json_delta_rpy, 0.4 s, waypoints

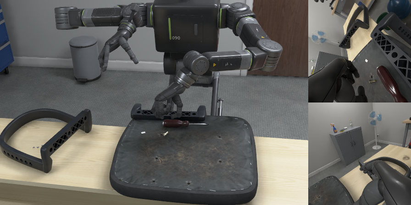R 506 -188 1002, 64 38 -67, 55 -83 5, 96, tips 15 -12 123, 21 106 124, 4 106 125, -13 107 122, -28 104 102. L 621 1 845, 37 8 -93, -15 99 3, 11, tips 17 -28 106, 18 -66 108, 6 -43 74, -9 -40 66, -22 -39 60. Camera 1729 203 1572, -84 -19 -50, -19 98 -4

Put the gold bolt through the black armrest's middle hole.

{"right": {"position": {"x": -0.2, "y": -0.1, "z": 0.1}, "rotation": {"roll": -0.1, "pitch": -0.1, "yaw": 0.0}}, "left": {"position": {"x": 7.4, "y": -7.0, "z": -9.9}, "rotation": {"roll": -2.1, "pitch": 9.2, "yaw": -16.6}, "thumb": {"thumb_x": 0.0, "thumb_y": -0.2, "thumb_z": -0.1}, "index": {"index_x": -0.2, "index_y": 0.9, "index_z": 0.0}, "middle": {"middle_x": -0.3, "middle_y": -0.2, "middle_z": 0.4}, "ring": {"ring_x": 0.0, "ring_y": 0.0, "ring_z": 0.1}, "little": {"little_x": 0.1, "little_y": 0.1, "little_z": 0.0}}}
